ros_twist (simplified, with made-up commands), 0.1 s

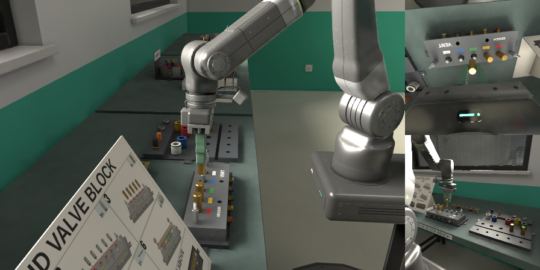R 488 177 948, 1 9 -100, 1 100 9, 17. Base. Camera 413 902 1316, 9 -91 -40, -100 -9 -1

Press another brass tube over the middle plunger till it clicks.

twist: {linear: {x: -0.002, y: 0.016, z: -0.048}, angular: {x: 0.00, y: 0.00, z: 0.00}}
gripper: {position: 0.000}
cmd_vel: {linear: {x: 0.000, y: 0.000}, angular: {z: 0.00}}
